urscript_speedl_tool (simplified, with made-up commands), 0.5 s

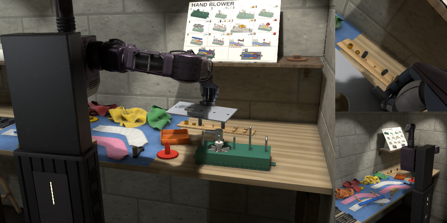R 148 391 1391, -2 100 -1, 46 1 89, 1, tips 13 31 104, 17 45 105, 3 45 105, -10 44 101, -22 42 91. Base. Camera 579, -1 29 96, 100 4 0

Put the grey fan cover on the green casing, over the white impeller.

speedl(in_tool([-0.167, -0.070, 0.013, 0.13, 0.03, -0.26]), a=5)
rq_move(255)
set_thumb([0.000, 0.000, 0.000])
set_index([0.000, 0.000, 0.000])
set_middle([0.000, 0.000, 0.000])
set_ring([0.000, 0.000, 0.000])
set_little([0.000, 0.000, 0.000])
set_base([0.000, 0.000, 0.000])
